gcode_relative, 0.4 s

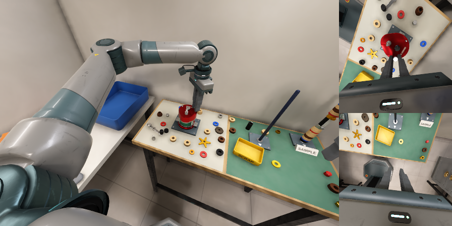R 435 -246 1047, 0 0 -100, 8 -100 0, 29. L 632 136 904, 0 0 -100, 73 68 0, 18. Base. Camera 130 36 1319, 66 33 -68, 44 -90 0

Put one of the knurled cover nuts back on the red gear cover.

T2 G91 G1 X0.0 Y-0.3 Z-2.4 A0.1 B-0.2 C41.3 S32.5
